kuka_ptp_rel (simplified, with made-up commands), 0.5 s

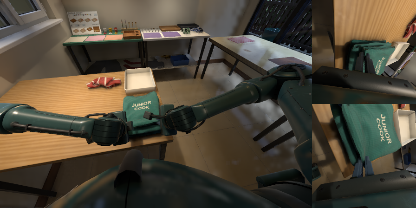R joints 85 40 -109 134 -147 72 17, 401 -80 890, 57 20 -80, 82 -6 57, 8. L joints 83 31 -106 132 37 -85 18, 397 69 891, 58 -6 -82, 82 2 58, 6. Torso joints 383. Base. Head -10 46. Camera 109 -14 1312, 68 -12 -72, -17 -99 0

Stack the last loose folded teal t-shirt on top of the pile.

R: PTP_REL {A1 -0.98, A2 -0.15, A3 -0.54, A4 0.59, A5 -1.55, A6 0.64, A7 0.88}
R: GRIP(5.8)
L: PTP_REL {A1 -0.70, A2 -0.24, A3 -0.69, A4 0.45, A5 -1.15, A6 -0.41, A7 0.87}
L: GRIP(4.6)
